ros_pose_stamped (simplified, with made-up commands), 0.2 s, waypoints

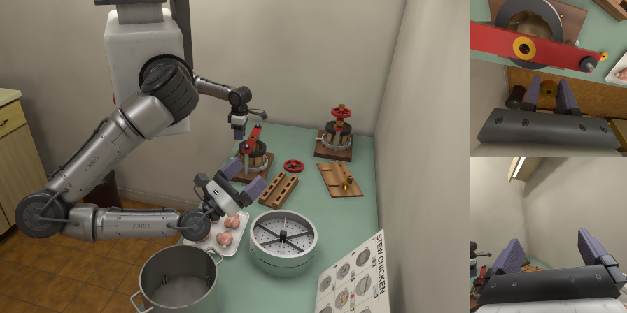R 199 -324 1256, 82 28 49, 28 -96 9, 94. L 344 279 1018, -1 -1 -100, -48 -88 1, 29. Base. Camera -6 -991 1757, 21 81 -54, 97 -25 0
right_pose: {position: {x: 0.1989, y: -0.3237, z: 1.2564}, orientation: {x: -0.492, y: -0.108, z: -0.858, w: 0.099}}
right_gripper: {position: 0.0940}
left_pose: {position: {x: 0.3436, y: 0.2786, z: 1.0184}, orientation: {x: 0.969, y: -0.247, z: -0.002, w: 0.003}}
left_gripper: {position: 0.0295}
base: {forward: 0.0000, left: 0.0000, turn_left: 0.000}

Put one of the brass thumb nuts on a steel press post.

right_pose: {position: {x: 0.1991, y: -0.3236, z: 1.2564}, orientation: {x: -0.492, y: -0.107, z: -0.858, w: 0.099}}
left_pose: {position: {x: 0.3807, y: 0.3109, z: 1.0294}, orientation: {x: 0.985, y: -0.171, z: -0.002, w: -0.003}}
left_gripper: {position: 0.0005}
base: {forward: 0.0001, left: 0.0001, turn_left: 0.000}
